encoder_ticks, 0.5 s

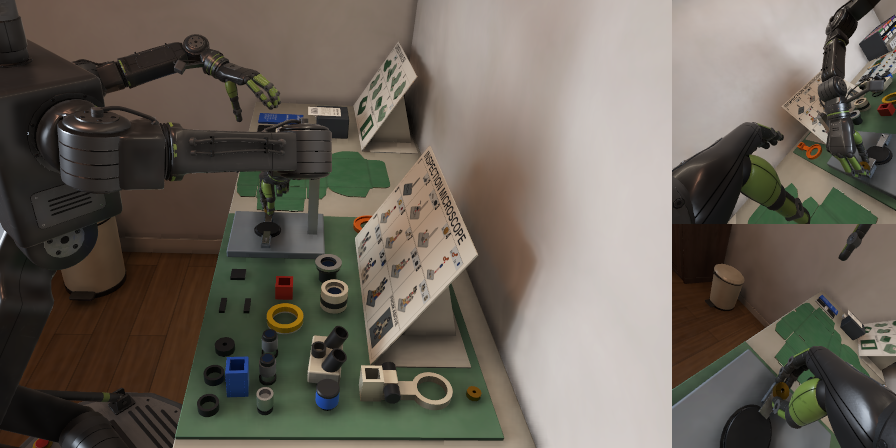R joints 82 23 -112 80 86 -27 1, 528 -11 58, -1 0 -100, 52 85 -1, 17, tips 15 31 123, 23 63 124, 6 64 124, -10 40 60, -21 40 54. L joints 61 35 -46 66 114 -65 -63, 601 127 256, 13 -49 -86, -23 83 -50, 96, tips 15 12 123, 21 -106 124, 4 -106 125, -13 -107 122, -28 -104 102. Torso joints 437. Base. Camera -244 -915 778, 63 55 -54, 69 -73 6
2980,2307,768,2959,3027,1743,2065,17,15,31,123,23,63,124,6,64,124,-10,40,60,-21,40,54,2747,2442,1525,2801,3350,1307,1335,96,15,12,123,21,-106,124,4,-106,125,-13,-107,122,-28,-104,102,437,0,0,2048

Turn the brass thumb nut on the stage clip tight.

2867,2304,917,3066,2485,1441,2786,2,16,48,118,22,56,122,6,56,121,-10,41,57,-22,42,51,2746,2441,1525,2799,3350,1307,1332,96,15,12,123,21,-106,124,4,-106,125,-13,-107,122,-28,-104,102,439,0,0,2048
